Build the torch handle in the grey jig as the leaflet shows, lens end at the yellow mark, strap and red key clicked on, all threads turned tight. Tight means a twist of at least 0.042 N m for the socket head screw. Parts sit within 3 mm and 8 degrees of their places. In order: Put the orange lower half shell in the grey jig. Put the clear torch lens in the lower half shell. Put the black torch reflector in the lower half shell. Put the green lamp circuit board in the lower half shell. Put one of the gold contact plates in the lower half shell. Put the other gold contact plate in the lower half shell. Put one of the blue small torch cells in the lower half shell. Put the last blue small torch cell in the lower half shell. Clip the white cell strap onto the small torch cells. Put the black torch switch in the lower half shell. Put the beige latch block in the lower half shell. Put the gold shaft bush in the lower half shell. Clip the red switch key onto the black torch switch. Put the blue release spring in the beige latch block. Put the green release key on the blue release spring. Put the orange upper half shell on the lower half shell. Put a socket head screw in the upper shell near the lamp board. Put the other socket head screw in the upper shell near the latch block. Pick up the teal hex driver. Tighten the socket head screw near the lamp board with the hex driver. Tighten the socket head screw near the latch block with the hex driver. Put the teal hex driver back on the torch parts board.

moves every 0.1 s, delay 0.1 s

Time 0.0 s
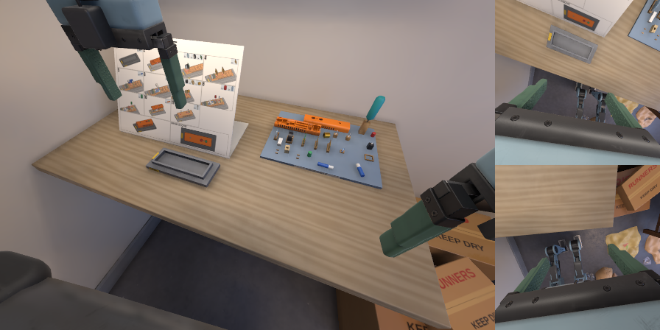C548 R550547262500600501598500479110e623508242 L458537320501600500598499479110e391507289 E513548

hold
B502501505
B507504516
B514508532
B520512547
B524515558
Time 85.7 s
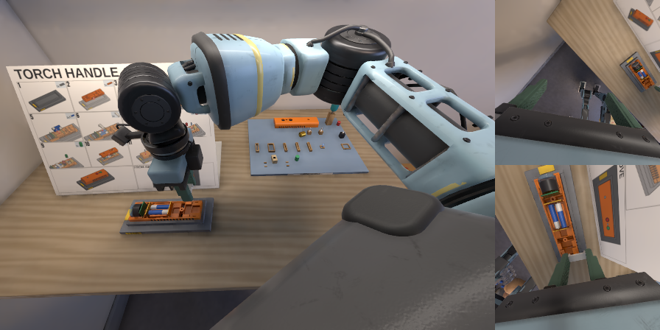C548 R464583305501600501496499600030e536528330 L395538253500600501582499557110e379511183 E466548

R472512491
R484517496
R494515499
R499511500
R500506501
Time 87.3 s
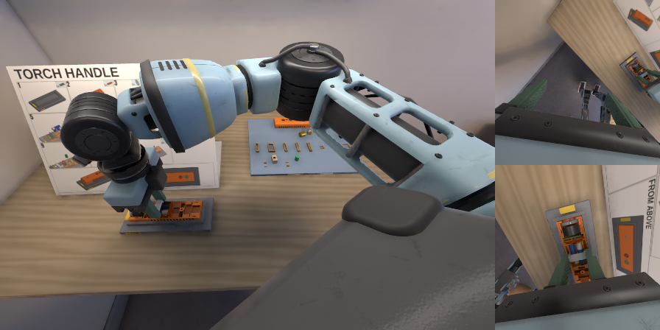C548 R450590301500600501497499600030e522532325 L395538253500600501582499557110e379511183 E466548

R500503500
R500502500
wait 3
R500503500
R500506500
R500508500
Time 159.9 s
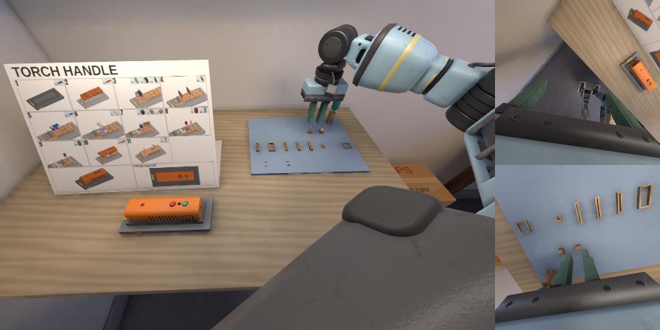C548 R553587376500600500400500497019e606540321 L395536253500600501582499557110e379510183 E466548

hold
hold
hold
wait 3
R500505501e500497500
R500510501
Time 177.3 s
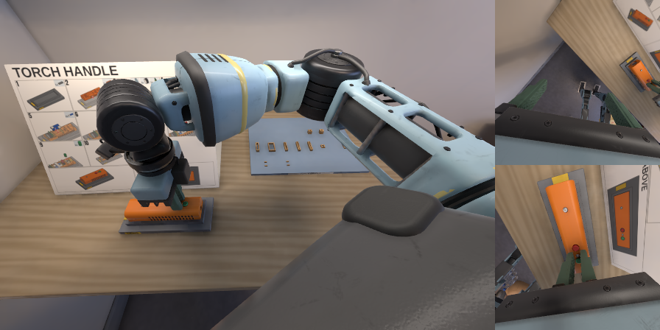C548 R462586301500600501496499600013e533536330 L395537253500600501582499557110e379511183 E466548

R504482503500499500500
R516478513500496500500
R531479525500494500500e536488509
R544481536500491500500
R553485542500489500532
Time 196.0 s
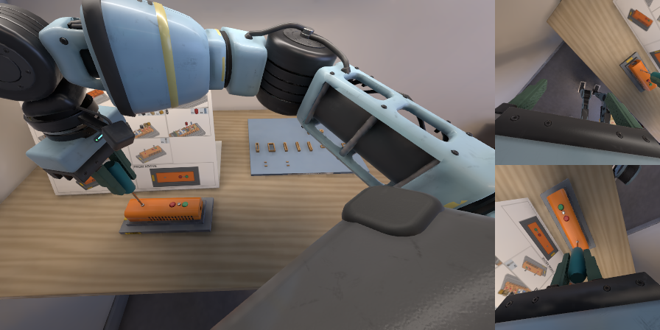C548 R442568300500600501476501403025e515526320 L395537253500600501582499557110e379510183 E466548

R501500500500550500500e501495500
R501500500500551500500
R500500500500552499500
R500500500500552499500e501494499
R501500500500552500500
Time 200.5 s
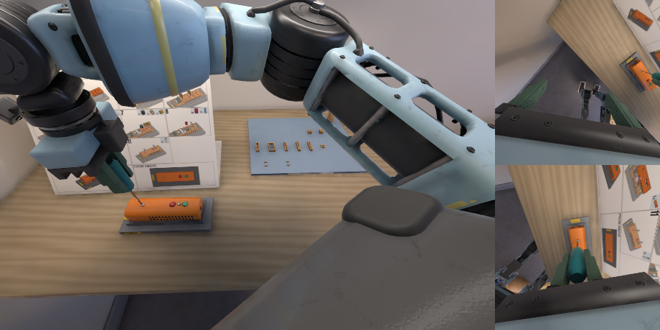C548 R443566300500600500478500598025e517520319 L395537253500600501582499557110e379510183 E466548

R500500500500448500500e499502500
R500500500500449500500
R500500500501449500500
R500501500500449500500
R500500500500448500500e499504501
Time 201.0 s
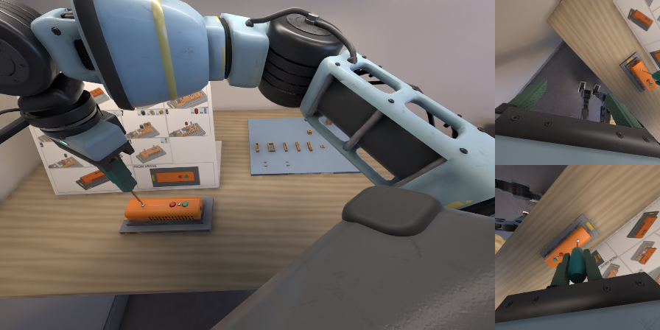C548 R443567300500600501407500536025e516523320 L395537253500600501582499557110e379510183 E466548

R499500500500448500500
R500500500500448500500e499502500
R500500500500449500500
R500500500500449500500
R499500500500448500500e499504500
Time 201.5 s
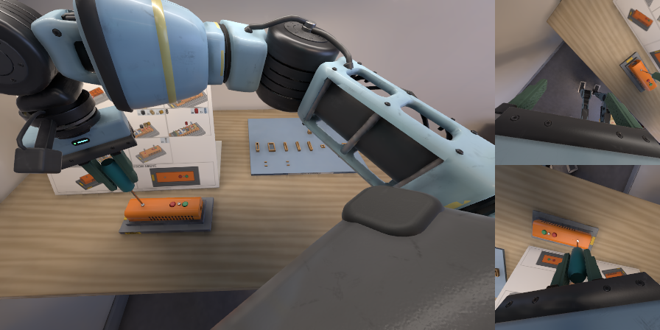C548 R442567300500600501419501441025e515525320 L395537253500600501582499557110e379510183 E466548

R499500500500448501500
R500500499500448501500e501501501
R500500500500452500500
R500500500500471500500
R500501500500490500500
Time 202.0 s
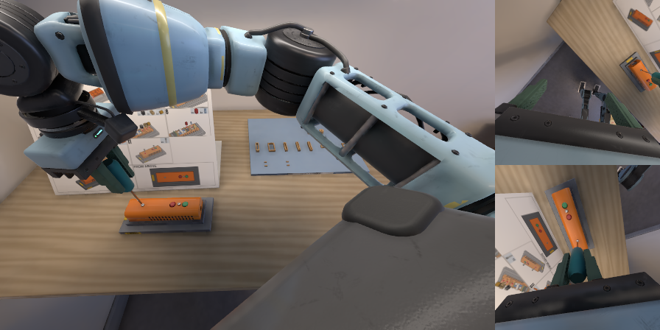C548 R442567300500600501498501400025e515526320 L395537253500600501582499557110e379510183 E466548

hold
hold
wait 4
R500501500
R500503500
R500504500
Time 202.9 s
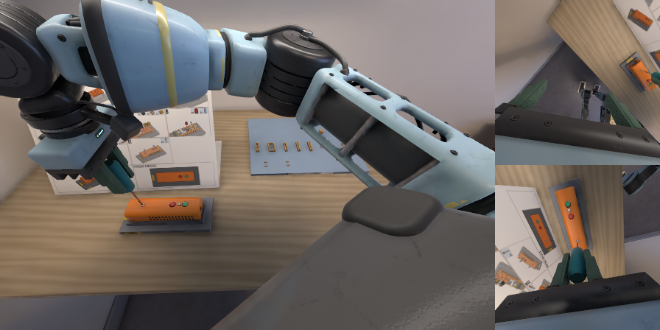C548 R442567300500600501501501400025e515527320 L395537253500600501582499557110e379510183 E466548

hold
R500501500
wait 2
R500500500500511500500
R500499500500524500500
R500499500500537500500e502495500
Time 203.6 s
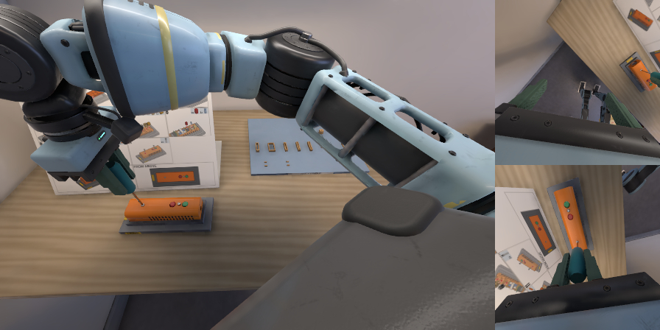C548 R442568300500600501495501400025e515528320 L395537253500600501582499557110e379510183 E466548

R500499500500547500500
R501499500500551500500
R501500500500552500500e501496500
R500500500500552500500
R500499500500551500500
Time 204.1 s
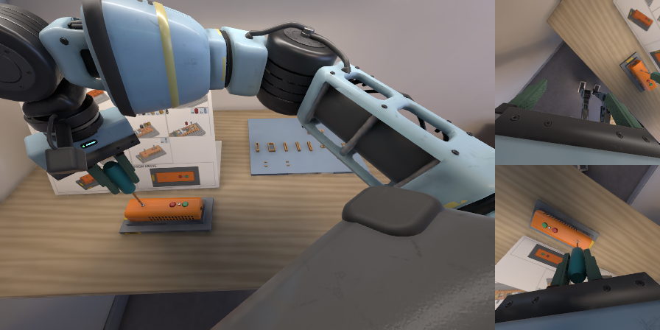C548 R442568300500600501421500439025e516526320 L395537253500600501582499557110e379510183 E466548

R500499500500551500500e500494499
R501500500499552500500
R501500500499551500500
R500500499500551500500e500494499 Le500501500
R500499499500552499500
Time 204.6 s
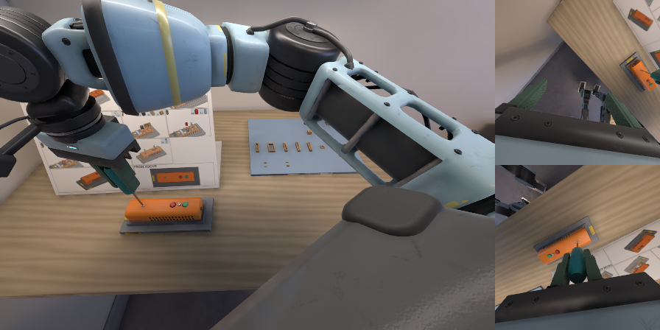C548 R443569300499600500405499532025e516525320 L395537253500600501582499557110e379511183 E466548

R500499499500551499500
R500500500500552500500e501494499
R500500500500551500500
R500500500500551500500
R500500500500551500500e502493499
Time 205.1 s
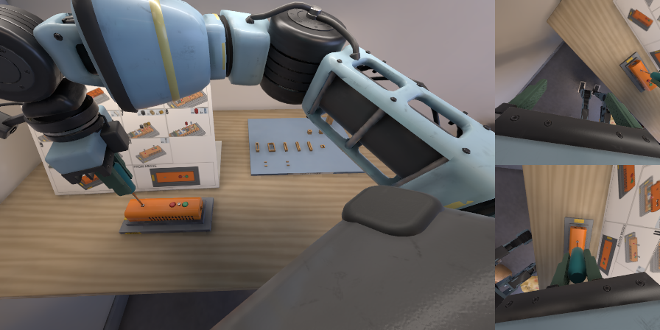C548 R442568300500600501475499597025e516521319 L395537253500600501582499557110e379510183 E466548

R500500500500552500500
R499500500500552500500
R499500500500551500500e500494498
R500500500500551501500
R500500501500552501500e502492499
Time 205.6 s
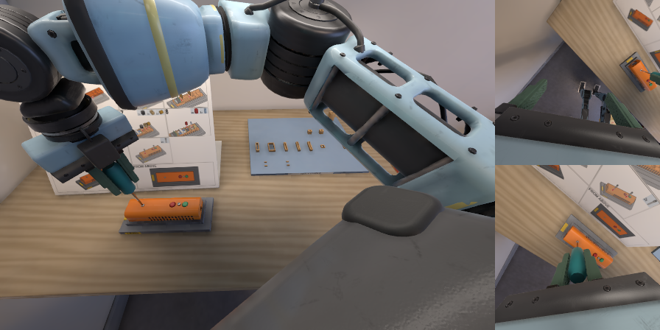C548 R442568300500600501567499575025e516518318 L395537253500600501582499557110e379510183 E466548

R500500501500552500500
R500500500500552500500e500491497
R500500500500551500500
R500500501500551500500
R500500501500552500500e499490496
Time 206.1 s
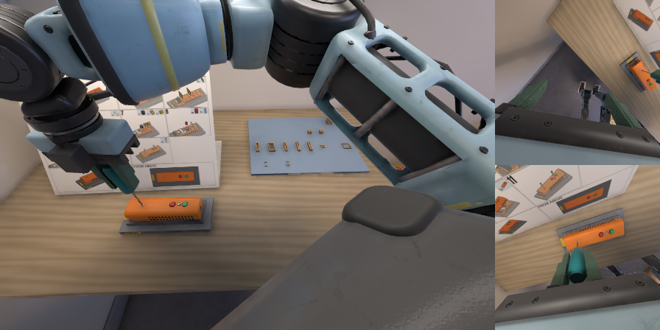C548 R442568300500600501599500485025e517513318 L395537253500600501582499557110e379510183 E466548

R500500501500552500500
R501500500501544500500
R501500500501511500500
R500499500500478500500e499501500
R500498501500470499500
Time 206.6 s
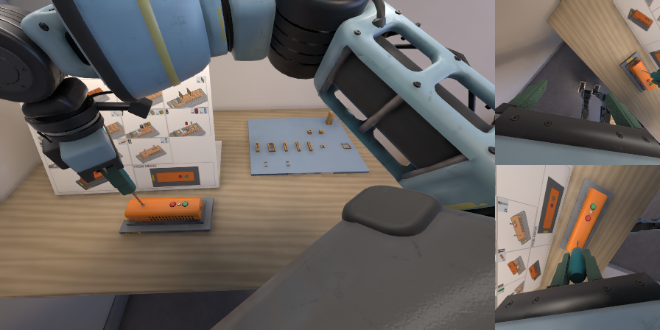C548 R442568300499600501564501424025e518510317 L395537253500600501582499557110e379510183 E466548

R500497500500477500500
R500496500500483500500
R500496500500481500500
R500497499500469500500
R500499500500456500500e501505502
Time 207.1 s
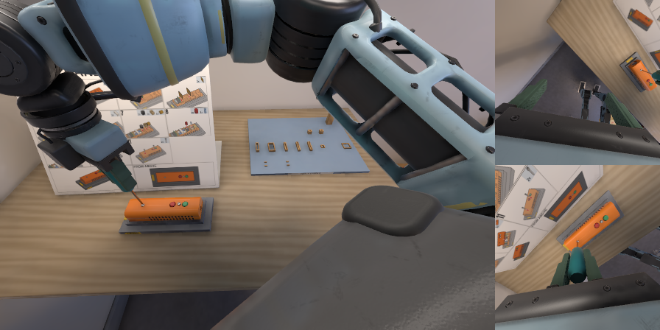C548 R442566300500600501591500459025e517512317 L395537253500600501582499557110e379510183 E466548

R500500500500450500500
R500500500500449500500
R500500500500448500500e499507502
R500501500500449500500
R501500499500448500500
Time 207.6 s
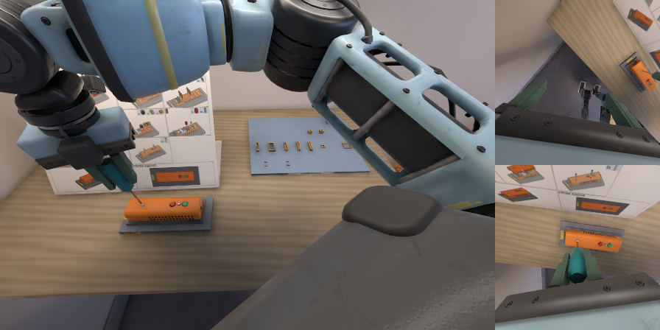C548 R442566300500600501588500548025e517516318 L395537253500600501582499557110e379510183 E466548

R501500500500448500500e501505502
R500500500500448500500
R500500500500448500500
R500501500500448500500e500505501
R500500500500448500500
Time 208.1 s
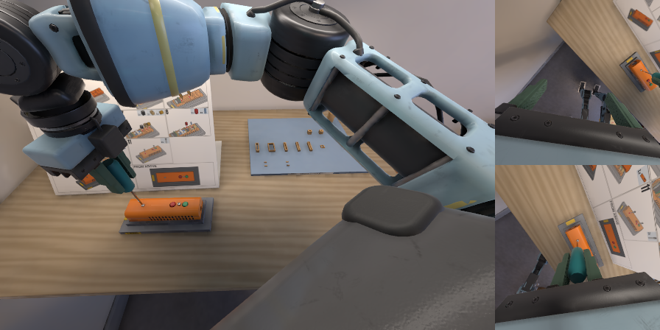C548 R443567300500600500508500600025e517520319 L395537253500600501582499557110e379510183 E466548

R500500500500449500500
R500500500500449500500e498504500
R500500501500448500500
R500500500500448500500
R500501500500448500500e498504500
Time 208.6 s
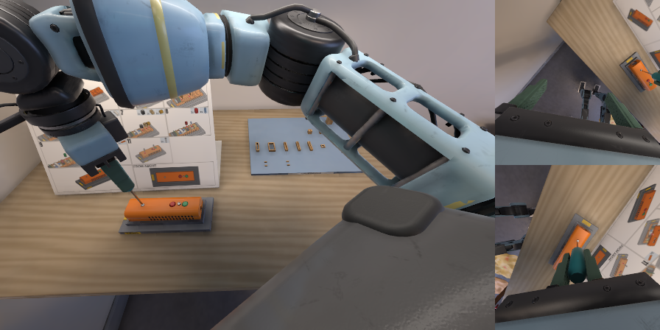C548 R443566300500600500421500561025e516522320 L395537253500600501582499557110e379510183 E466548

R499500500501448500500
R499500500501449501500
R500500500500448500500e501504501
R500500501500448500500
R500500500500448500500e499501500
